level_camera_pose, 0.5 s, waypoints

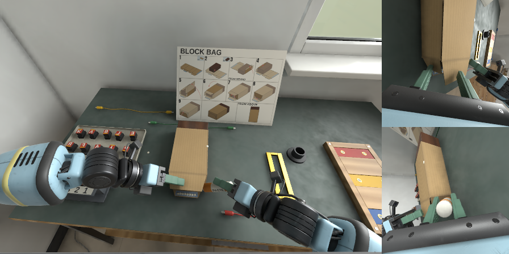R 91 509 214, -61 52 60, 61 79 -6, 27. L -54 496 214, 71 69 13, 70 -67 -24, 56. Base. Head 0 49. Camera 563, 0 75 66, 100 0 0
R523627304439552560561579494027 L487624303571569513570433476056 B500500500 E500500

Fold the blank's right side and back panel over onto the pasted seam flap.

R519627305439552560561579494000 L491626306
